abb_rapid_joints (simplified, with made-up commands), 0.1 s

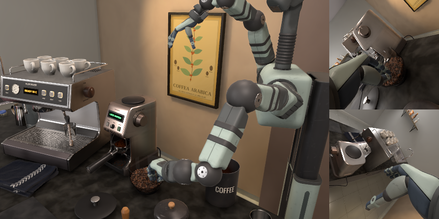R joints 161 -16 56 52 76 -52 -25, 467 53 476, 0 0 -100, 100 0 0, 81, tips 13 -10 103, 18 89 104, 3 90 105, -11 90 102. L joints 127 53 -30 81 -68 -23 -68, 468 432 78, 30 -28 -91, -67 62 -41, 0, tips 13 -34 104, 18 -44 105, 3 -44 105, -10 -47 101. Torso joints 799. Camera 270 1164 613, 22 -91 -35, -97 -24 1
T_ROB_R: MoveAbsJ [160.9,-16.1,55.6,52.4,76.2,-52.0,-25.3], v10, fine, tool0;
T_ROB_R: g_MoveTo 80.6;
T_ROB_R: Set_thumb [12.5,-10.3,103.3];
T_ROB_R: Set_index [17.8,89.0,104.3];
T_ROB_R: Set_middle [3.3,89.6,105.3];
T_ROB_R: Set_ring [-10.6,89.9,102.2];
T_ROB_L: MoveAbsJ [126.9,52.6,-30.3,81.3,-68.2,-23.1,-67.7], v10, fine, tool0;
T_ROB_L: g_MoveTo 0.0;
T_ROB_L: Set_thumb [13.1,-34.3,103.5];
T_ROB_L: Set_index [17.6,-43.7,105.1];
T_ROB_L: Set_middle [2.7,-44.3,104.7];
T_ROB_L: Set_ring [-10.2,-47.0,101.2];
Set_torso [798.9];

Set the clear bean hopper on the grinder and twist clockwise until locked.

T_ROB_R: MoveAbsJ [161.0,-16.1,55.8,52.5,76.3,-51.9,-25.2], v10, fine, tool0;
T_ROB_L: MoveAbsJ [127.0,52.7,-30.4,81.4,-68.4,-23.1,-67.7], v10, fine, tool0;
T_ROB_L: Set_thumb [19.1,-70.8,78.5];
T_ROB_L: Set_index [15.5,-20.3,91.6];
T_ROB_L: Set_middle [4.5,-33.0,98.2];
T_ROB_L: Set_ring [-10.0,-42.9,99.5];
